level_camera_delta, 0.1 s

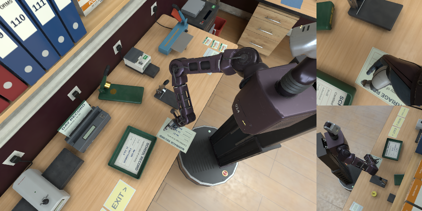R 46 1050 340, -73 55 -41, 25 77 59, 8, tips 12 25 104, 13 54 106, 5 36 62, -8 34 55, -18 33 50. Camera 1102, 0 91 43, 100 0 0

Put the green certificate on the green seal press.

R510494492483510507499t500500500i500500500m500500501r500500500l501500500
